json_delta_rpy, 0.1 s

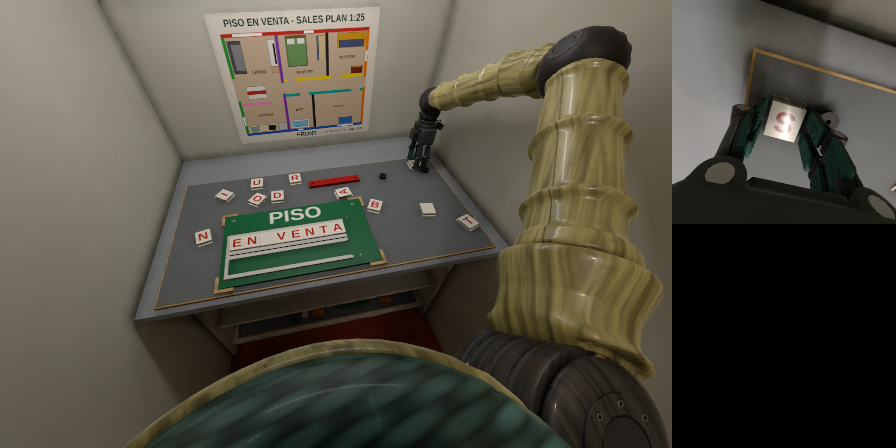R 799 -712 39, 0 0 -100, -97 25 0, 53. Head -25 48. Camera 122 -35 648, 61 -28 -74, -42 -91 0

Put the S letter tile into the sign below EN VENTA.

{"arm": {"position": {"x": 0.5, "y": 0.0, "z": -1.0}}}
